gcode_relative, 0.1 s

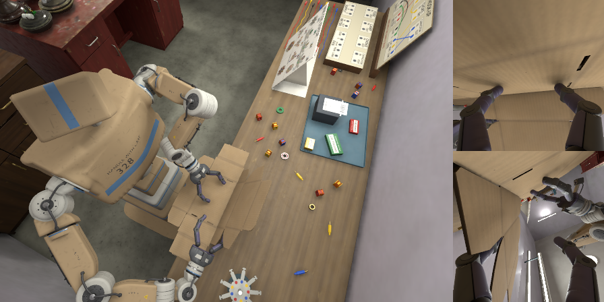R 494 -107 896, 0 100 -3, -89 1 46, 89, tips 0 -53 146, 0 52 147. L 423 31 817, 69 -19 -70, 26 97 0, 89, tips 0 53 146, 0 -52 146. Base. Camera 604 -187 1785, -20 39 -90, 91 41 -3

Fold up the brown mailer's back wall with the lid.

T1 G91 G1 X-8.5 Y-2.2 Z-4.9 A-3.0 B-5.8 C3.3 S74.0
T2 G91 G1 X0.0 Y0.0 Z0.0 A0.0 B0.0 C0.0 S89.0
